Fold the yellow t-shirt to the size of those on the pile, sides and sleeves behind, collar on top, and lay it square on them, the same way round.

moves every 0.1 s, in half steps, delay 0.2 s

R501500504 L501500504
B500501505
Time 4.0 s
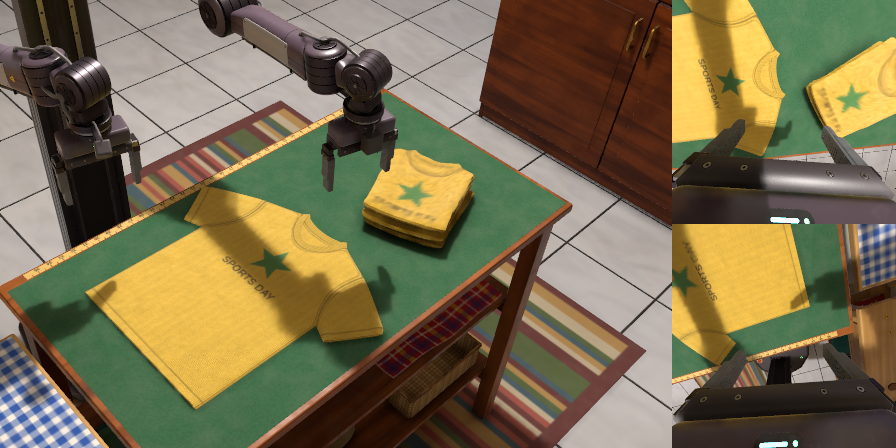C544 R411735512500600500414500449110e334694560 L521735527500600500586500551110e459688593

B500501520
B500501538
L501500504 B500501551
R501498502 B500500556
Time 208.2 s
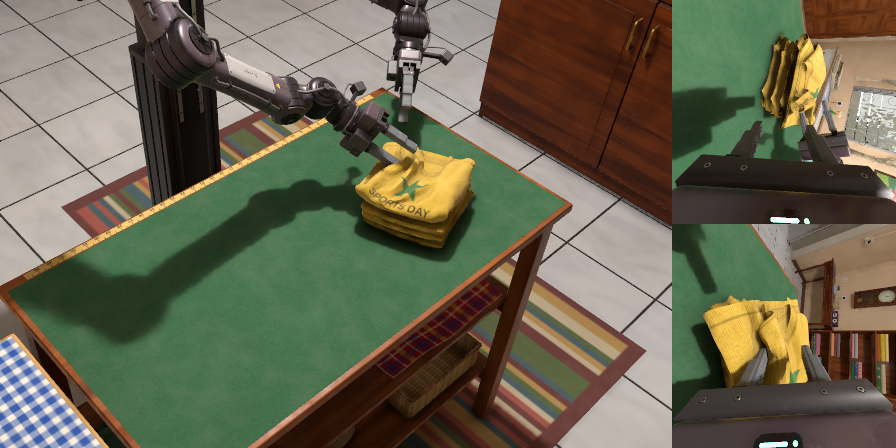C544 R550756569586546477543412481049e447680540 L551756606494547412497412454061e491705691

R508502499
R510502499
hold
hold
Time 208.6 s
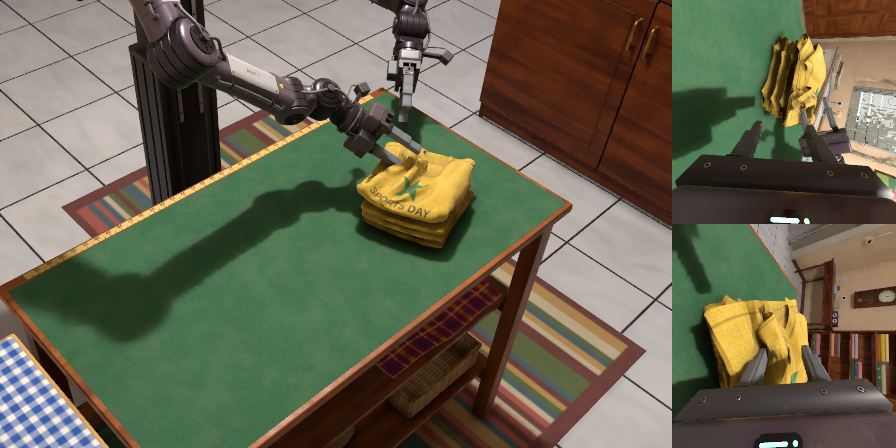C544 R552756568586546477543412481049e447681541 L551756606494547412497412454061e491705691

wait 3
R504504501
R508504499
R510502499
R508502499
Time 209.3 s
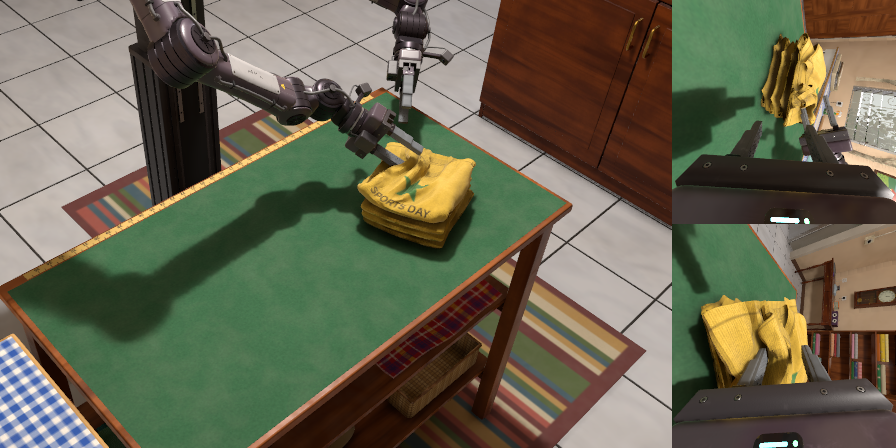C544 R553756568586546477542412481049e448681541 L551756606494547412497412454061e491705691

R506502500
R504500501
R503496501
R501496502
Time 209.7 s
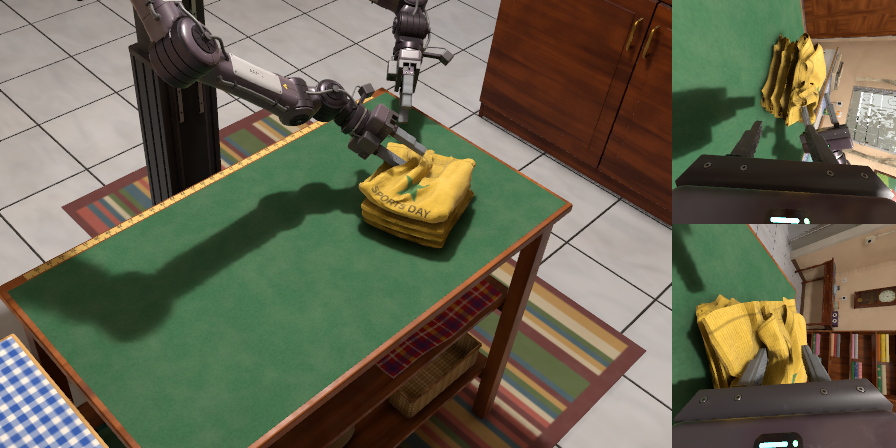C544 R554756567586546477543412481049e448681541 L551756606494547412497412453061e491705691

R501498504
hold
hold
hold
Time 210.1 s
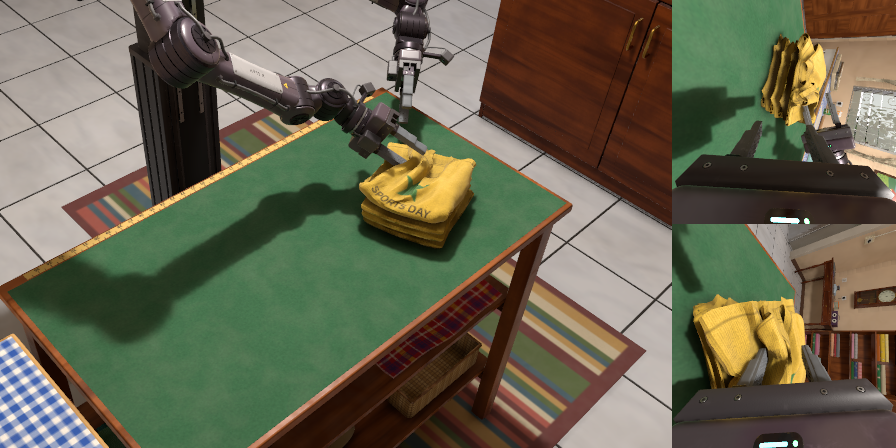C544 R555755567586546477542412481049e448680541 L551756606494547412497412453061e491705691

R503500501503500509506
R506500500506500519500
R510500499509500520500
R509502501509500520492
R504502501506500517500
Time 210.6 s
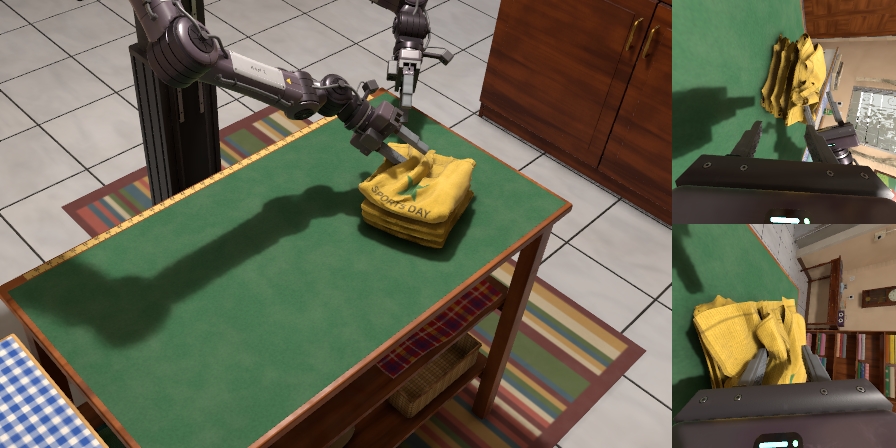C544 R555755567582553478548415478054e447679539 L551756606494547412497412453061e491705691

R503502501504500511482
hold
R499504503501500502491
R497508503500500500500
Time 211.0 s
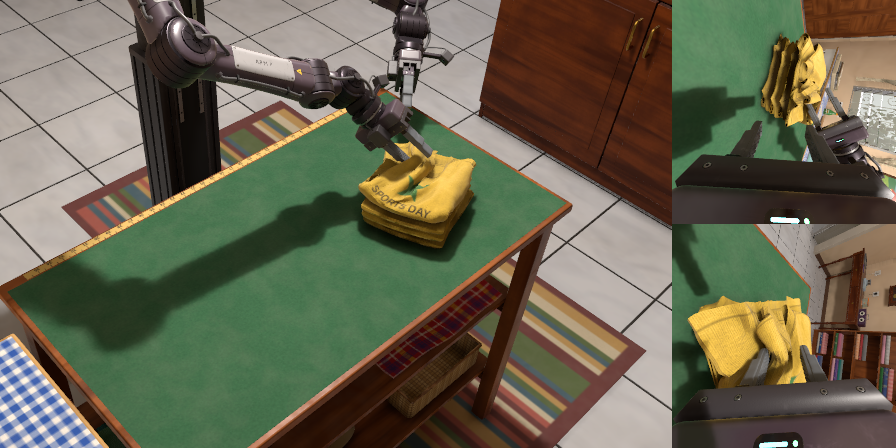C544 R556755566575563481558423474037e447679539 L551756606494547412497412454061e491705691

R495510504500500500490
R494510506
R494508506500500500492
R496510506
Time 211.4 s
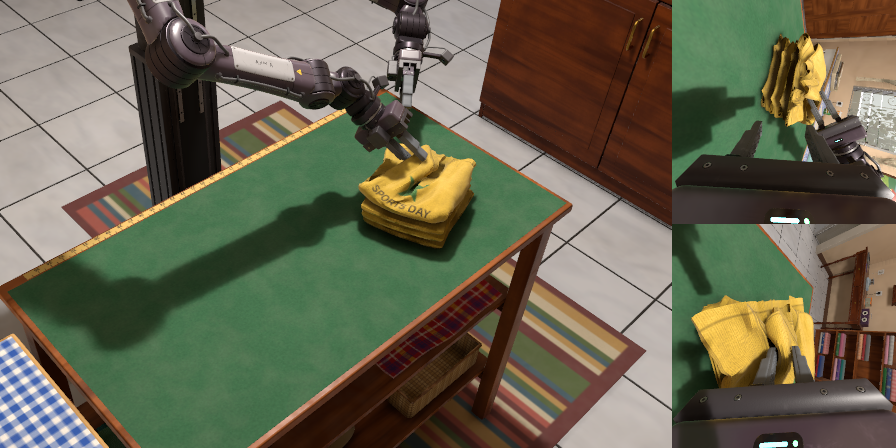C544 R556756567575564482559424474018e447679539 L551756606494547412497412453061e491705691

R495510504500500500495
R496510506500500500495
R494508506
R496508506
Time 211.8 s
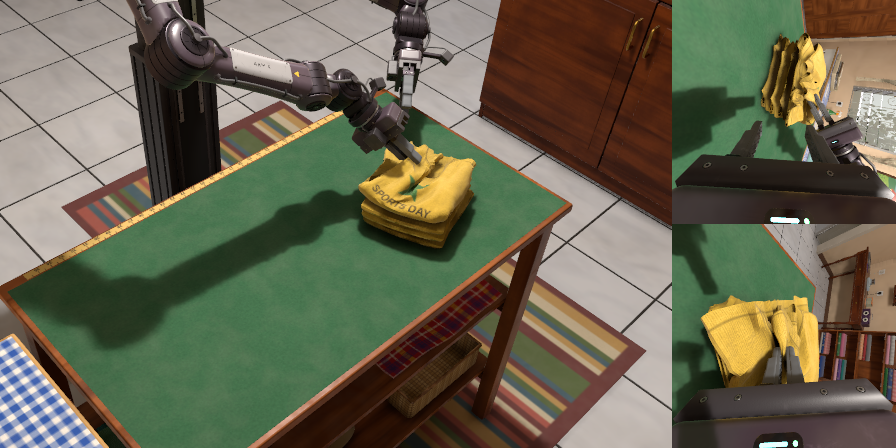C544 R554758567575564482559424473006e446680539 L551756606494547412497412453061e491705691

R497508503
R497506503499500498490
R497504503e494492487
hold
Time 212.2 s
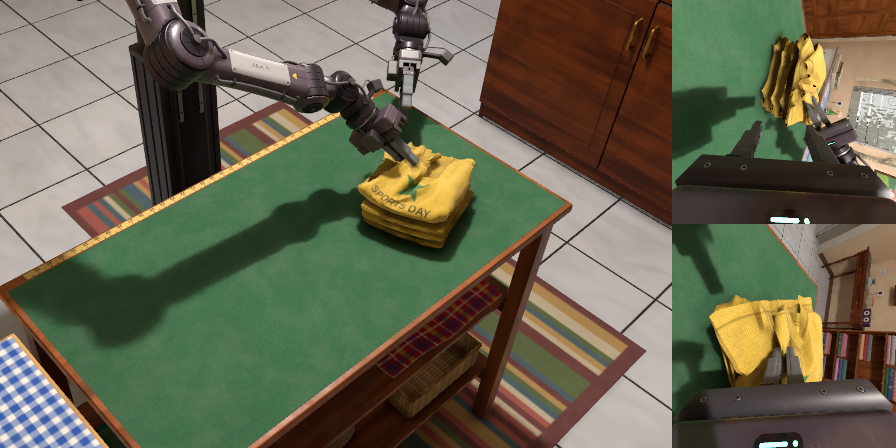C544 R553759568575564482559424473006e446681539 L551756606494547412497412453061e491705691

hold
hold
R499498504499500503500
R497492505
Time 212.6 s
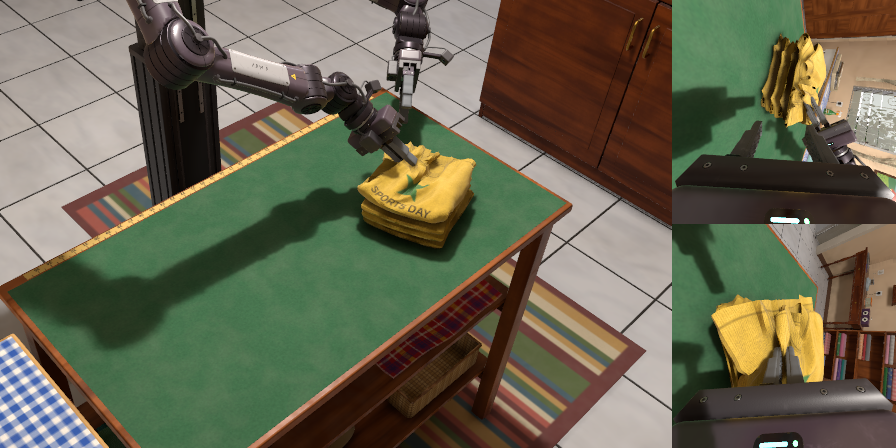C544 R553759568575563482558423473005e446680539 L551756606494547412497412453061e491705691

R495488504
R489486506
R484488509499500496500
R481492513496500493500
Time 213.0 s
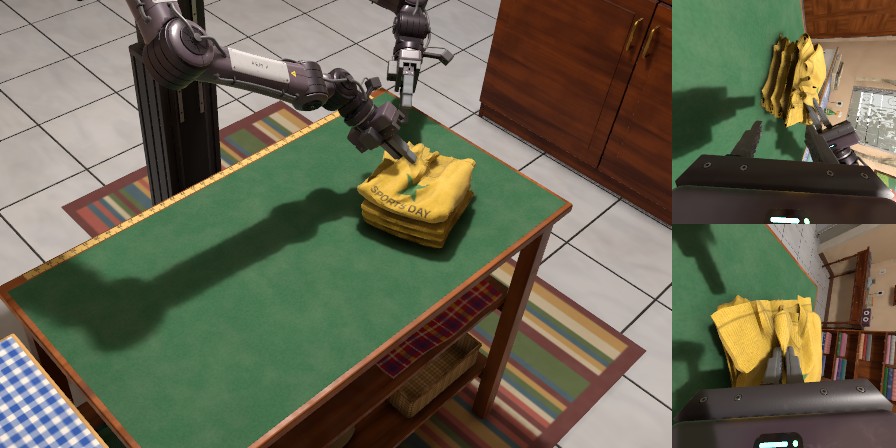C544 R552758568574564481559424474005e446679538 L551756606494547412497412454061e491705691

R477496512494500489500
R477498512494500487500
R479500513494500487500
R481502513496500487500
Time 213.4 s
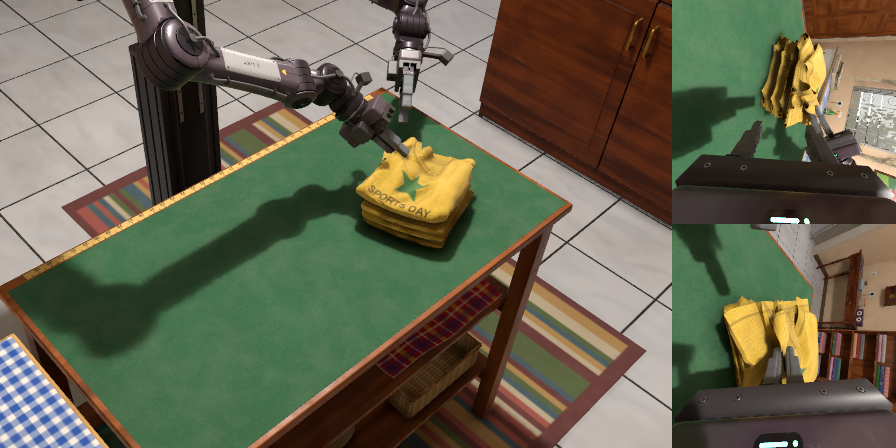C544 R548755570577560480555420476005e444678536 L551756606494547412497412454061e491705691

R483504512496500489500
R486506509495500491500
hold
hold
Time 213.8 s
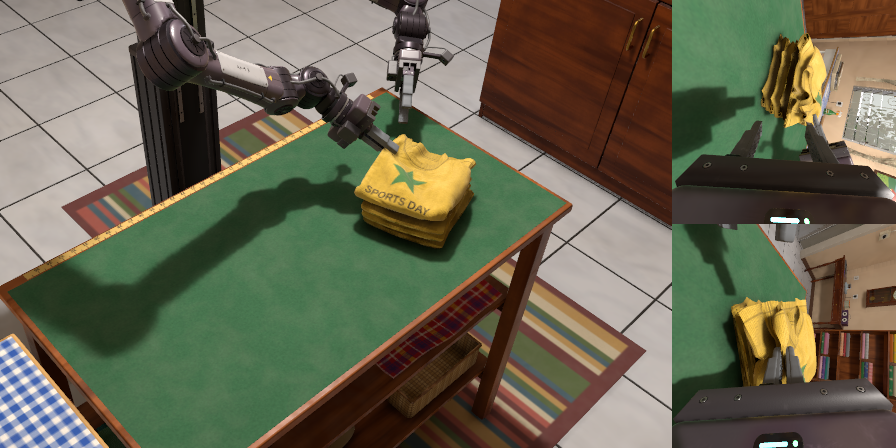C544 R543755572583552478548415479005e444679537 L551756606494547412497412453061e491705691

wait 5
R501502502
hold
hold
R497506503499500496500
R495510504498498494500
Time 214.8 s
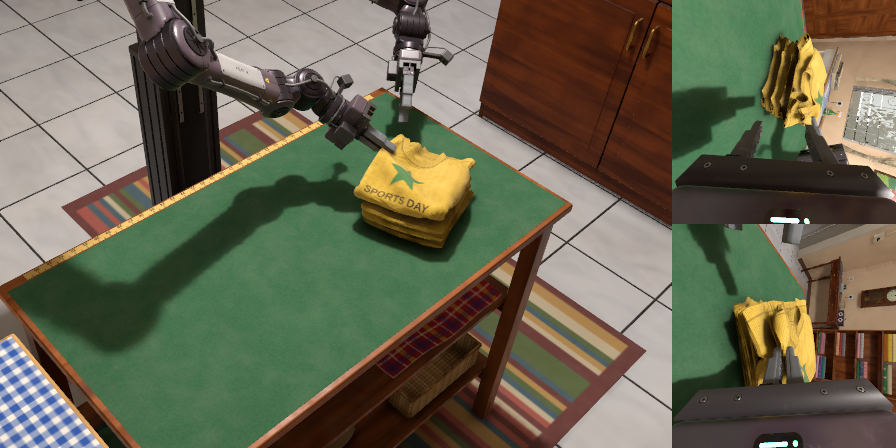C544 R542756572583550477546414480005e445679537 L551756606494547412497412453061e491705691

R497514505498498494500
R499514504498500494515
R499512504
R499508504500500500530
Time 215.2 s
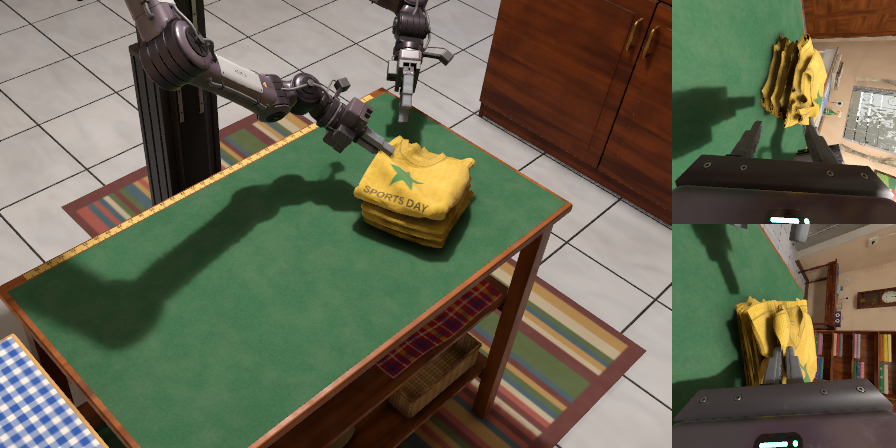C544 R542757573585547477544412481005e445680538 L551756606494547412497412453061e491705691

R501504502
R503500501500500500522
R501502502
R502504499
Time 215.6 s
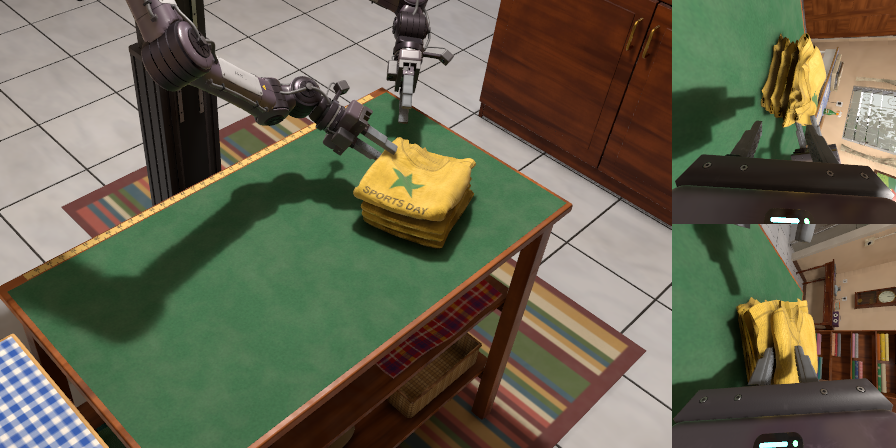C544 R542758573586546477542411480034e445681539 L551756606494547412497412454061e491705691

R504498499
R502494499
R497492503
R490490508
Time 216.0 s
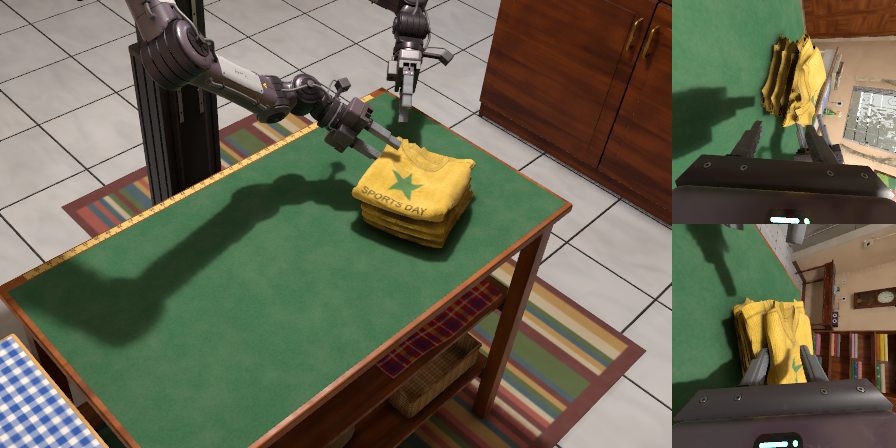C544 R542756573586546477543412481045e445680539 L551756606494547412497412453061e491705691

R480492511
R475496513e473506488
R470494516e463514489
R465492516e466508486
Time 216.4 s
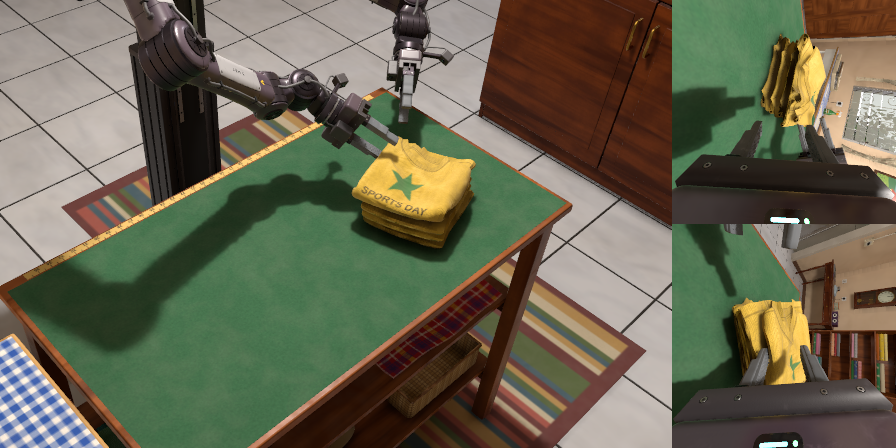C544 R540754573586546477543412481045e444679537 L551756606494547412497412453061e491705691

R463490502e462502481
R459492490e448500475
R458494474e432502472
R460494463e432494468
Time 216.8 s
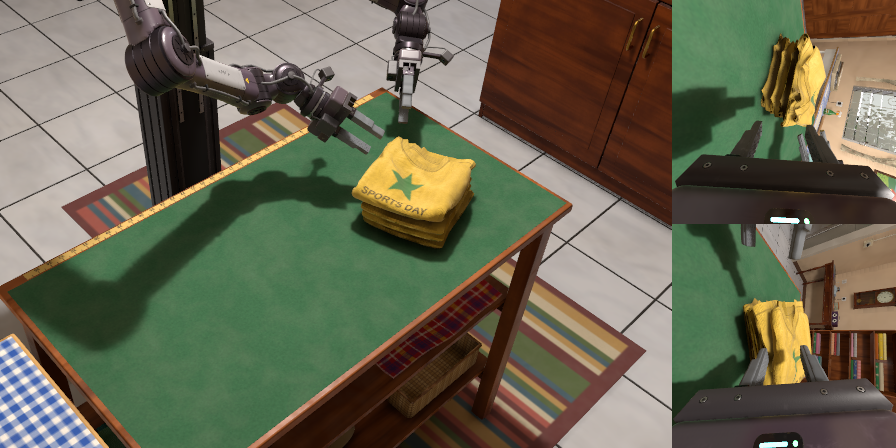C544 R532752575586547477543412481045e438682536 L551756606494547412497412454061e491705691

R465498457
R475500456
R483504461
R490506470
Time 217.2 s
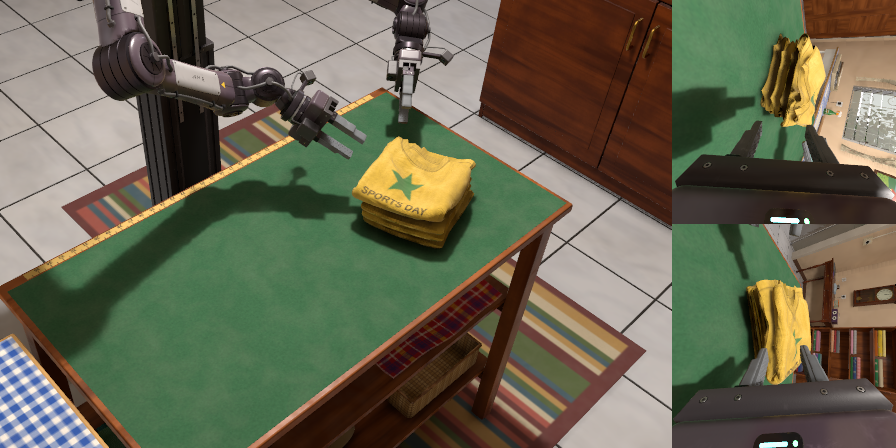C544 R523751567586546477543412481045e426681531 L551756606494547412497412454061e491705691

R495504485 L501502504
hold
hold
hold
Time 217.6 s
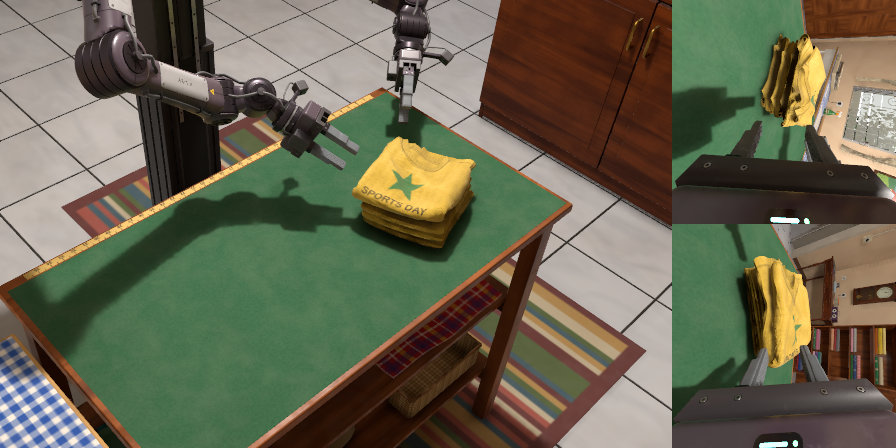C544 R520751560586546477543412481045e422678527 L551756606494547412497412453061e491705691

hold
R506496498501500504500
R510490492503500508500
R515486487503500509500
R516486486504500511500
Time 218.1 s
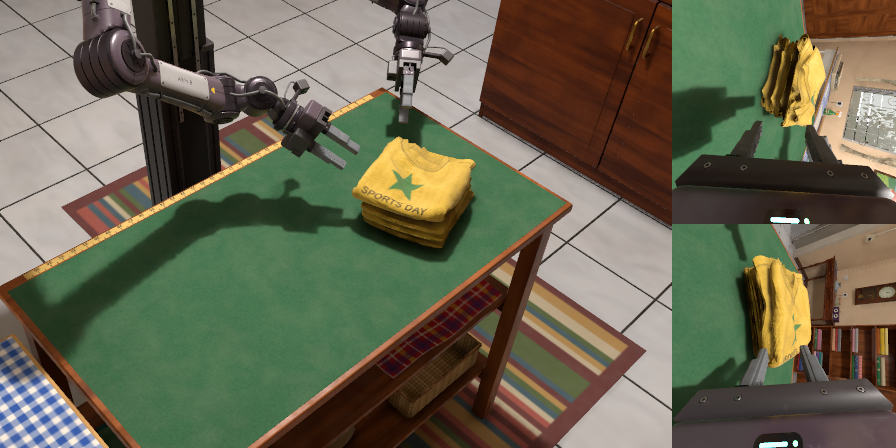C544 R521750560585548478544413480045e422678527 L551756606494547412497412453061e491705691

R521486487504500511500
R523490488504500513500
R527494487505500515500
R531496486504500513500e501480489
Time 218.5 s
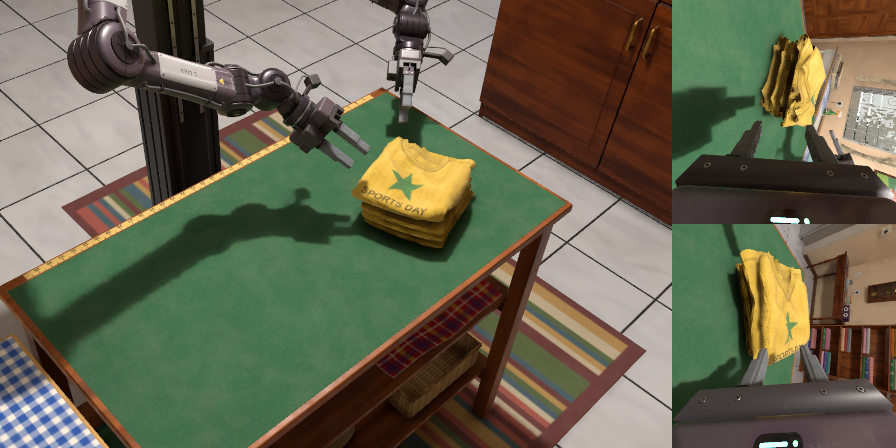C544 R525747556580556479551417477045e421673524 L551756606494547412497412453061e491705691

R532500489504500513500e506484492
R531502492506500513500e507490496
R527502493506500513500
R522506495504500511500
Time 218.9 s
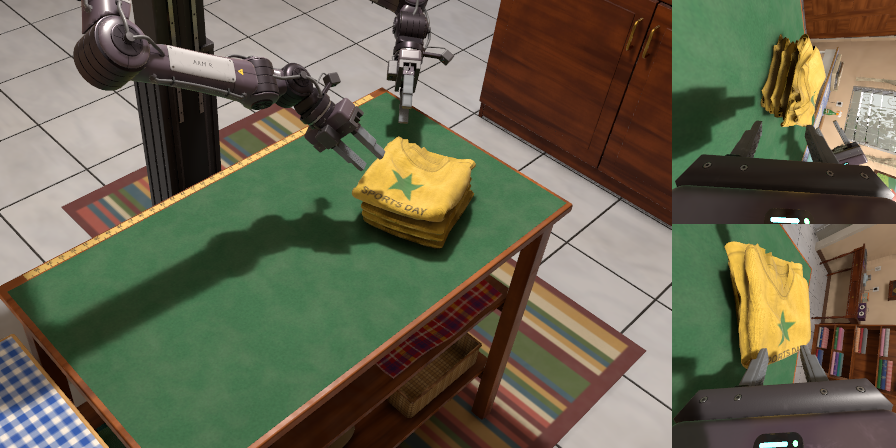C544 R532746553574564482559424474045e424670523 L551756606494547412497412453061e491705691

R516514497
R510518499501500504500
R504514501
hold
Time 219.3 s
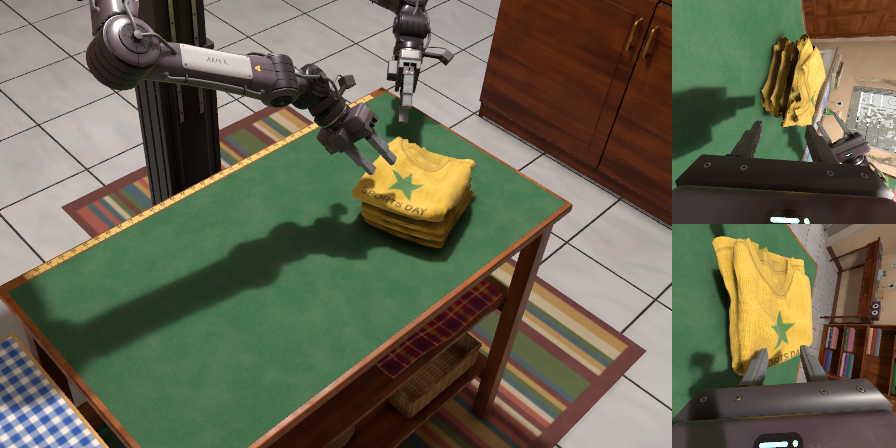C544 R536748551570569483564429472045e428670524 L551756606494547412497412453061e491705691

hold
hold
R501504502
R501508502
R501510502
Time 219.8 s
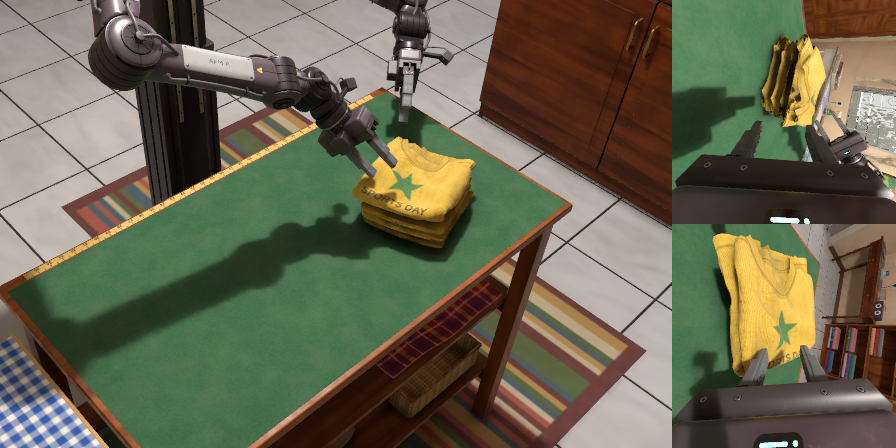C544 R536749551570570484565429471045e428671524 L551756606494547412497412453061e491705691

R501512502
R499512504
R499512504
R501512502
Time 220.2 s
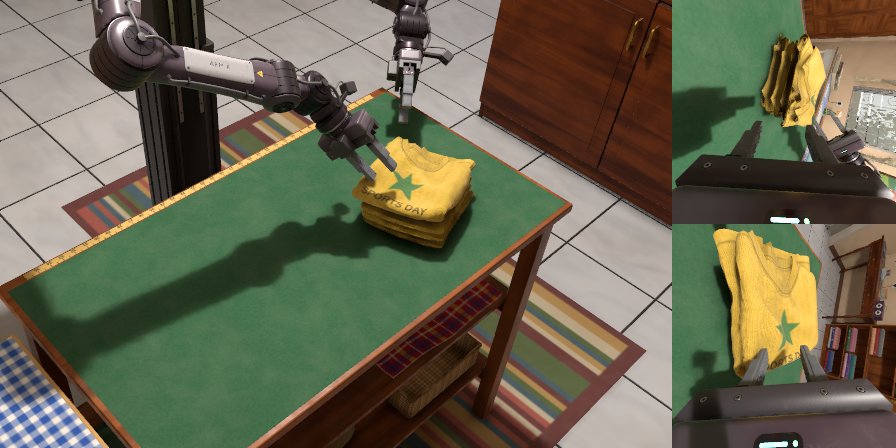C544 R536751550569570484565429471045e429671525 L551756606494547412497412453061e491705691

R501512502
R501512502
R501510504
R501508504
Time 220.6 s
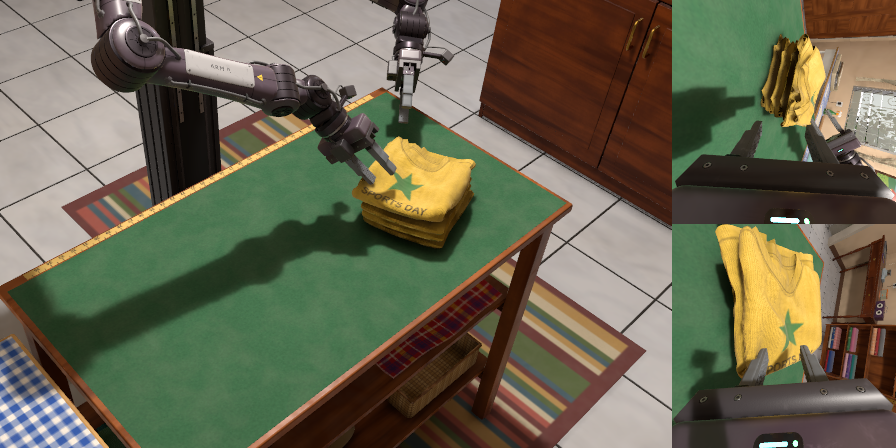C544 R536754550570570484565429471045e429672525 L551756606494547412497412453061e491705691

R501506502
R499506503
R499506503
R501506502
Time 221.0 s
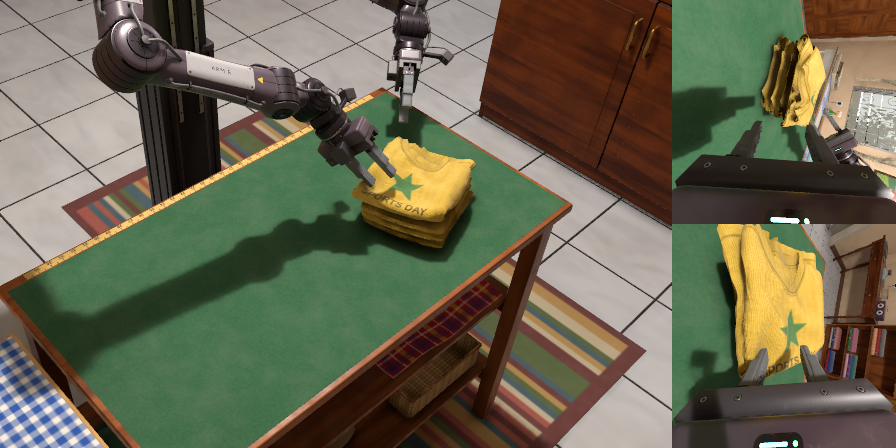C544 R536755550570570484565429471045e429673526 L551756606494547412497412453061e491705691

R501506504
R501506504
R501506502
R501506502
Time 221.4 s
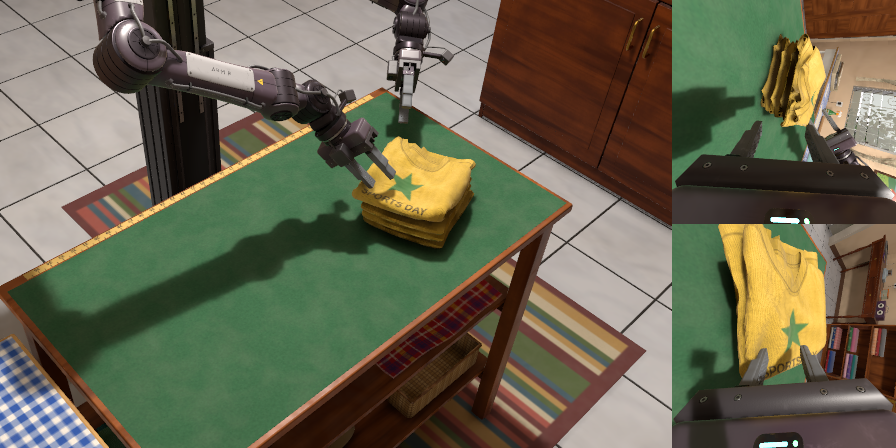C544 R536756551570570484565429471045e429673526 L551756606494547412497412453061e491705691

R501506502
R501506502
R501508502
R501508502
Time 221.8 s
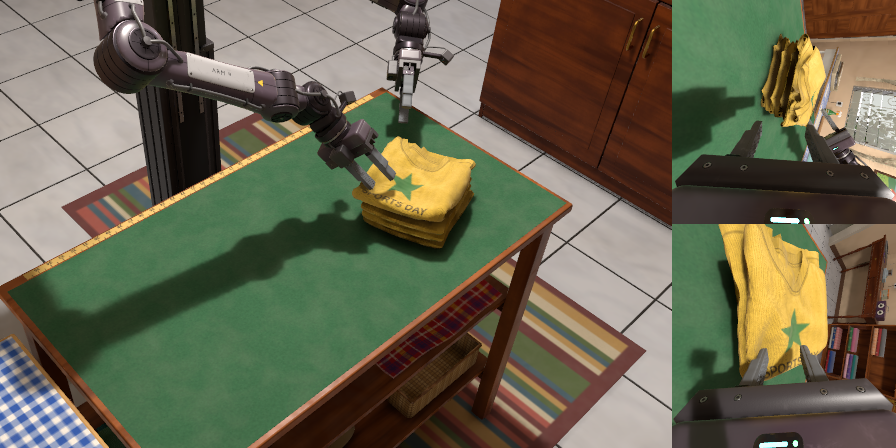C544 R536757550570570484564429471045e430674526 L551756606494547412497412453061e491705691

R499510503
R501502502
R501500502
hold
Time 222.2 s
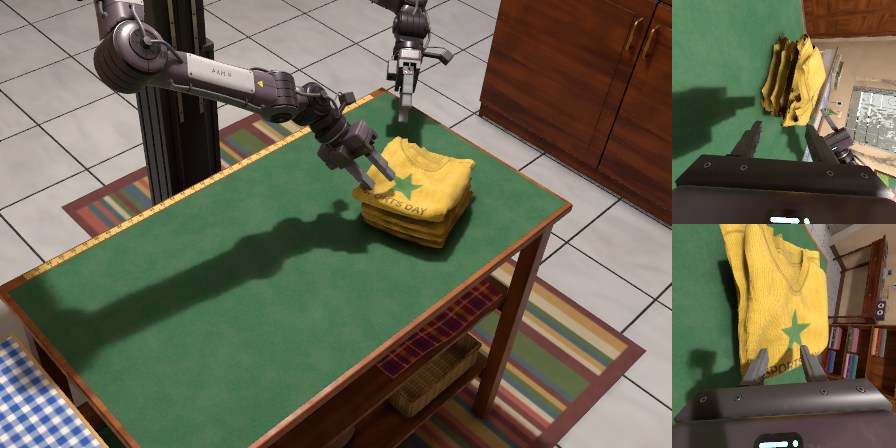C544 R536757551570570484564429471045e430674527 L551756606494547412497412454061e491705691

hold
hold
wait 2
R504504501
R508504499
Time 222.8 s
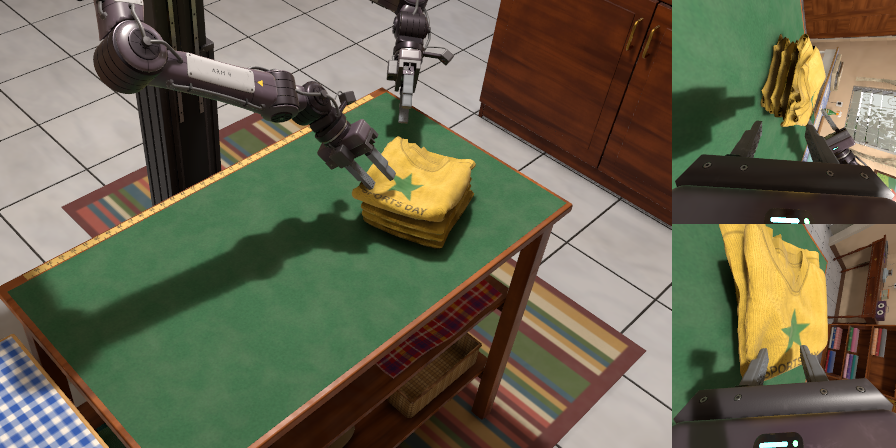C544 R536757551570570484565429471045e430674526 L551756606494547412497412453061e491705691

R508502499
R508502497
R509502497
R510502499
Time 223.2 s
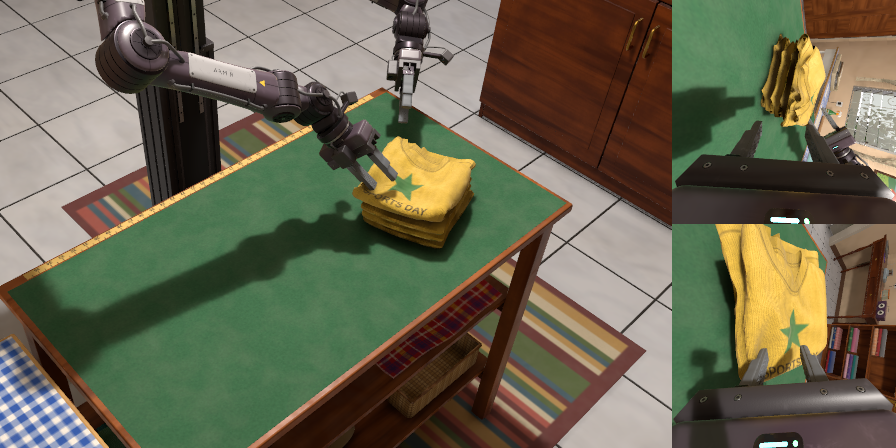C544 R537757550569570484565429471045e430674527 L551756606494547412497412454061e491705691

R510502499
R509502497
hold
R504502501
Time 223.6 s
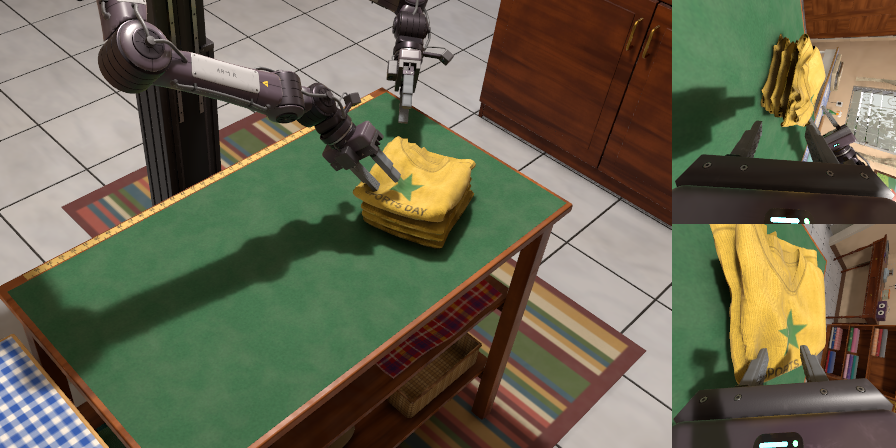C544 R539757549569570484565429471045e431674527 L551756606494547412497412453061e491705691

hold
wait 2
R506502500
R510502499
R509502497
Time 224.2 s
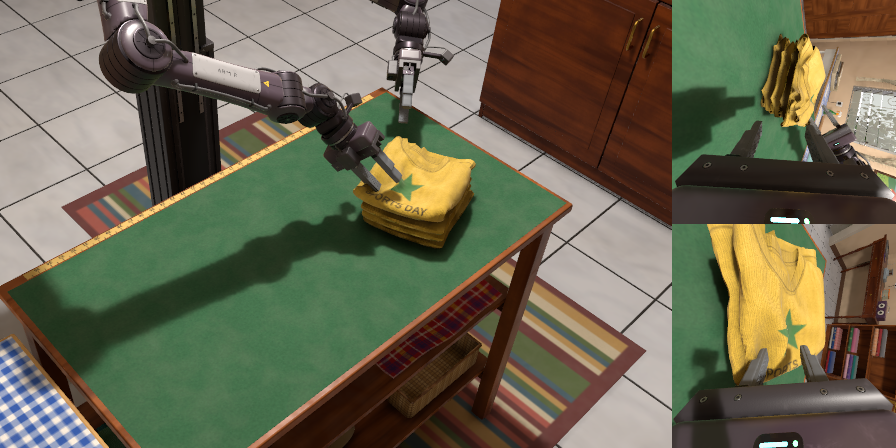C544 R539757549569570484565429471045e432674527 L551756606494547412497412454061e491705691

R509502497
R509502497
R509504497
R510502499
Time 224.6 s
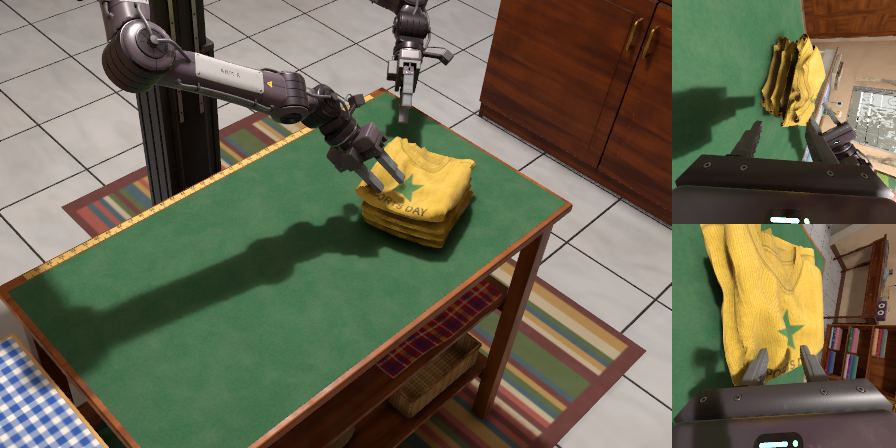C544 R541757548569570484565429471045e433674528 L551756606494547412497412453061e491705691

R508502499
hold
R504502501
hold
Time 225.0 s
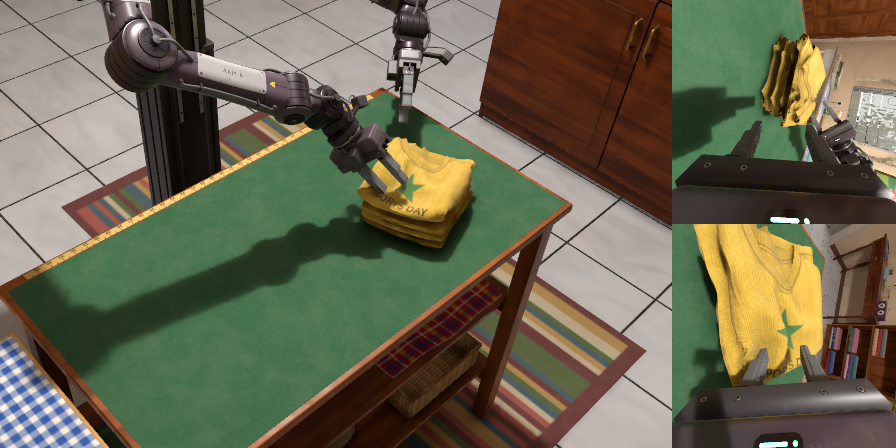C544 R542757548569570484565429471045e433674528 L551756606494547412497412453061e491705691

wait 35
R504502501
R508502499
R508502499
R508502499
hold
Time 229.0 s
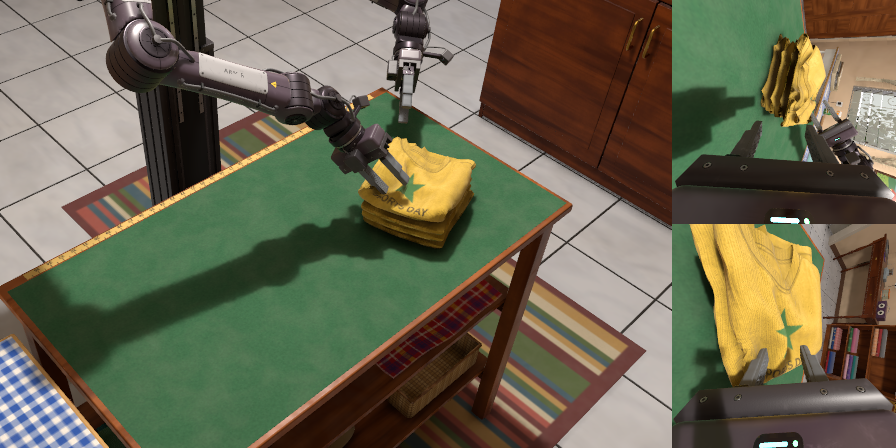C544 R543757548569570484565429471045e434674528 L551756606494547412497412454061e491705691

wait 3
R503500501
R502494499
R502490499
R503488501
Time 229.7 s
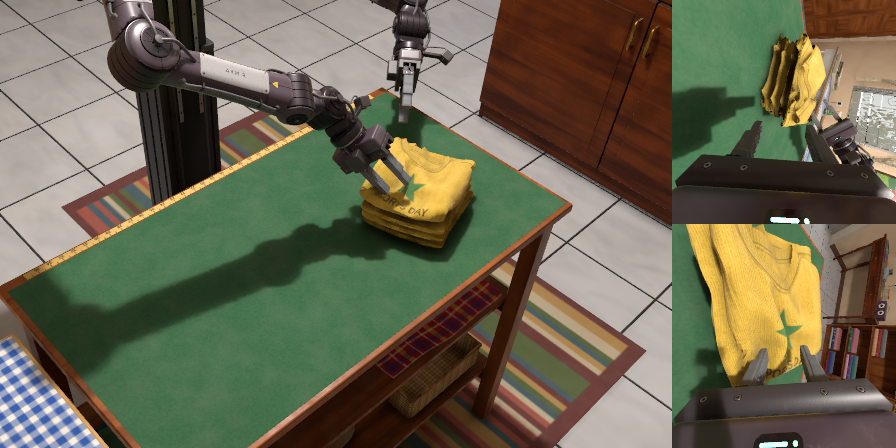C544 R544757547569570484565429471045e434674528 L551756606494547412497412453061e491705691

R503484503
R501480504
R499478504
R501478502
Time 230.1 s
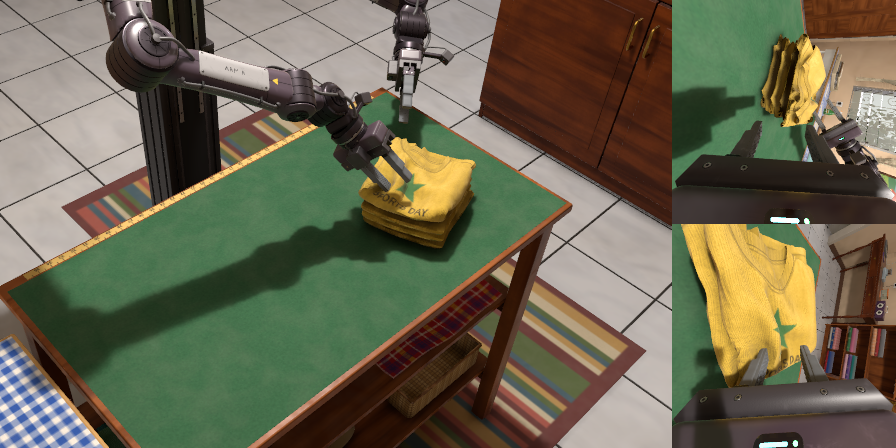C544 R544754547569570484565429471045e434673527 L551756606494547412497412453061e491705691

R503480501501500504500
R502484499503500508511
R502484499504502511500
R502480499504502513521
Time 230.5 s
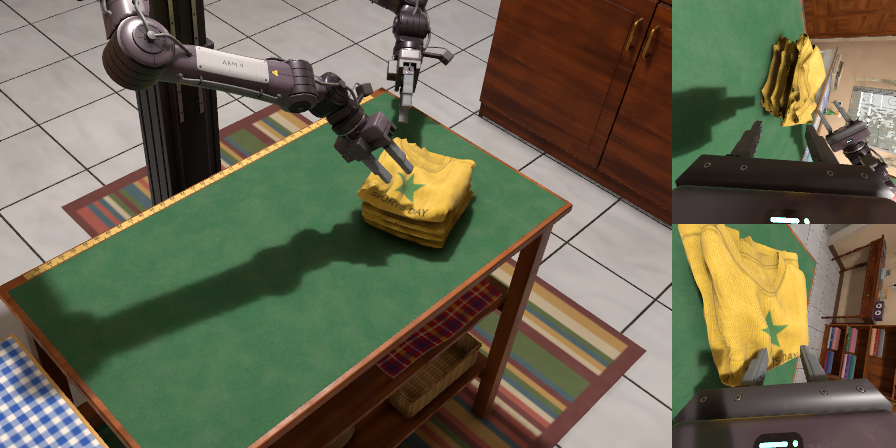C544 R544749547569571484565430471045e433672526 L551756606494547412497412454061e491705691

R502478499503502516500
R501478497504500518516e510478492
R503474497504500518500
R503474497504502518510
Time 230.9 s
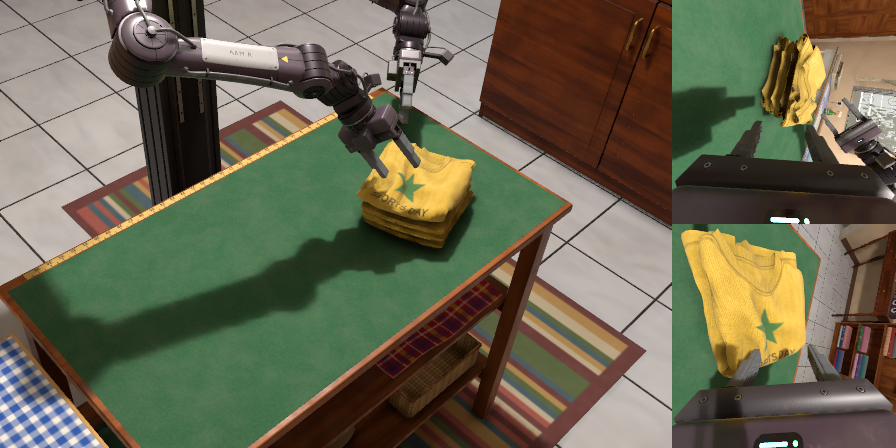C544 R544744546561578486571438468066e436670526 L551756606494547412497412453061e491705691

R502474499504502520500
R499474498504502520511
R501472497504502520500
R501474497506502519511
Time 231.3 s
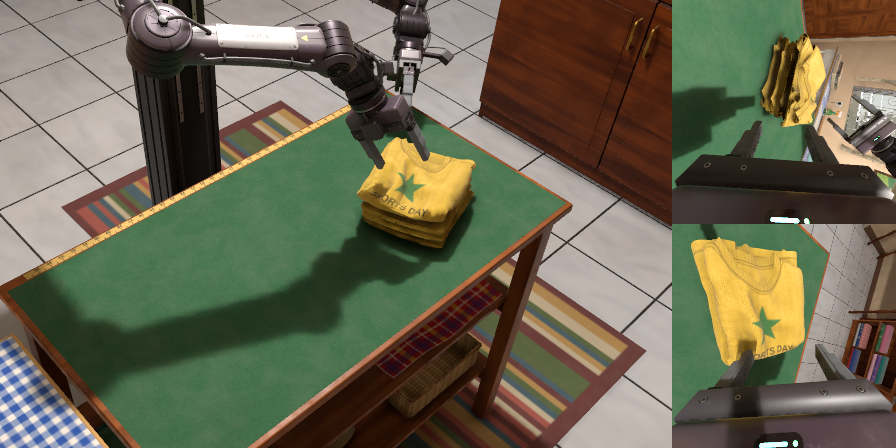C544 R544738545550586488579449465088e442665527 L551756606494547412497412453061e491705691

R501474497506502517500
R499476498503502516500
R502476499503500516500
R502478499503500516500
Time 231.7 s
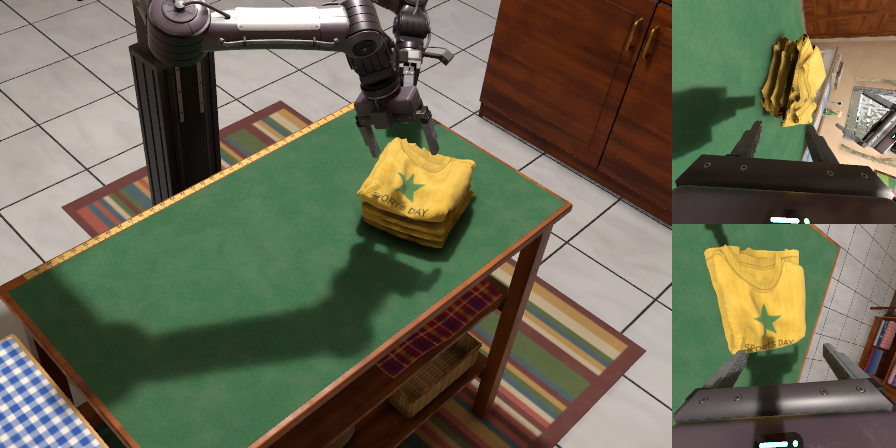C544 R544732544537592492585462462110e450661529 L551756606494547412497412453061e491705691

R502482499502502512500
R500484500501502510500e507472496
Re499480492
R501498502501500502500
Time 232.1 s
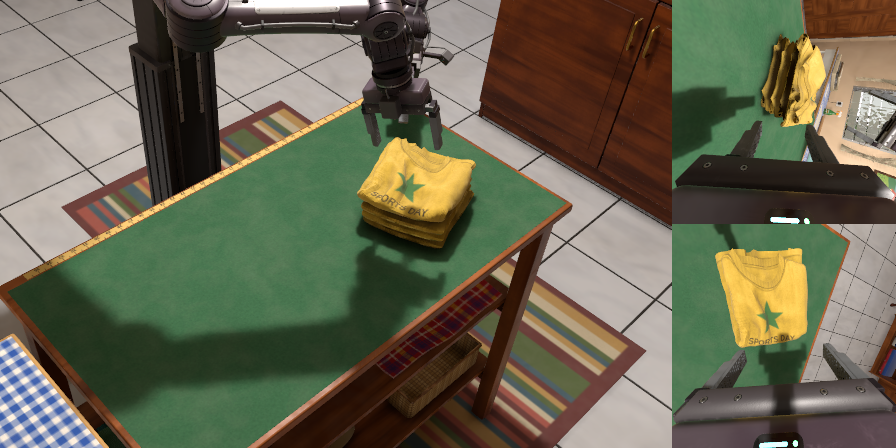C544 R545727543527596494588473461110e457656532 L551756606494547412497412453061e490705691

hold
hold
L503494503503496501503
L505488503504494501510e481496506
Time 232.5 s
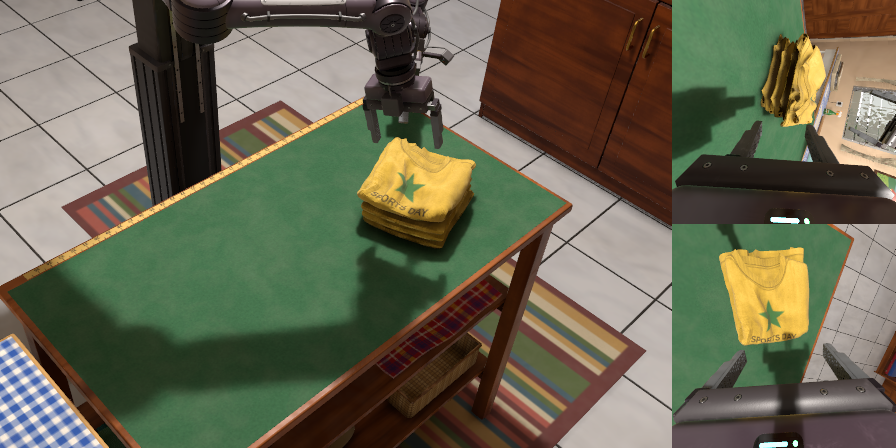C544 R544726543524597495588475460110e458653532 L551756606494547412497412453061e490705691

L503484501506492500500
L504480501509490501514
R501500502 L505476503511488501500
L507474502511488501509
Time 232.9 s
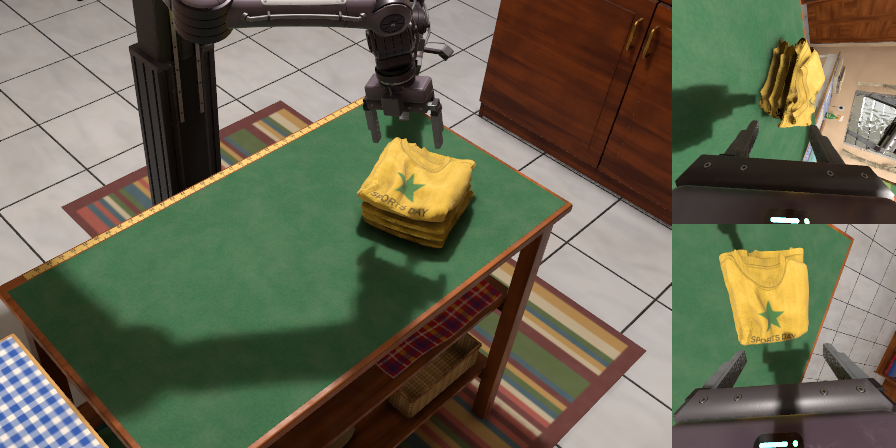C544 R544726543525597495588475460110e458653532 L552753606497550413499413450071e488704693

L506474500511488503500
L507472502511488503509
L505470503511488503500
L505472503511486503509
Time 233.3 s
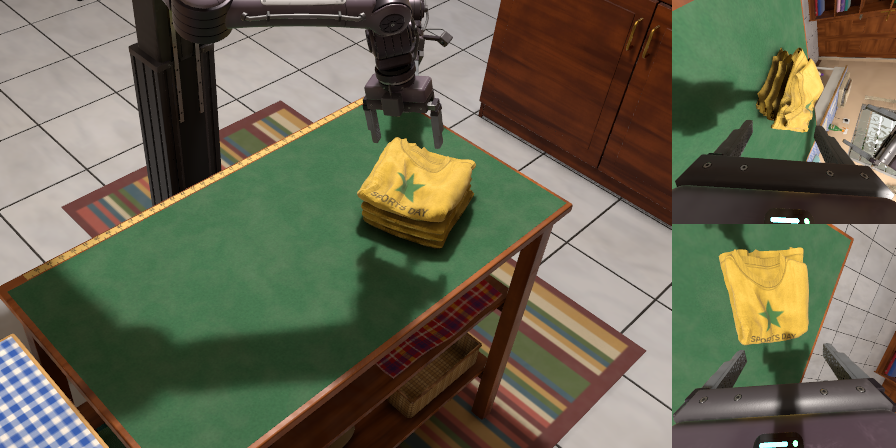C544 R544726542525597495588475460110e458653532 L553747605504557418505418443088e484704693

L504472501511486501500
L504472501511488501504
L507472502511488503500
L507474502511488503500e501506485
